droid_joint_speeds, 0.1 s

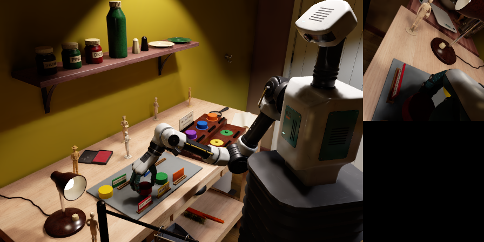R joints 14 13 106 26 -85 -18, 496 -247 938, 0 0 -100, 91 42 0, 48, tips 15 15 125, 24 78 125, 7 79 125, -10 41 57, -21 41 52. Torso joints 433. Base. Camera 582 762 1684, -20 -89 -42, -98 21 2

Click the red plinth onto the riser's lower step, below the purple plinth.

[-0.06, 1.07, 0.30, 1.34, -0.02, -0.03, 0.65, 0.000, 0.000, 0.000, 0.000, 0.000, 0.000, 0.000, 0.000, 0.000, 0.000, 0.000, 0.000, 0.000, 0.000, 0.000, 0.000, 0.000, 0.000, 0.00]
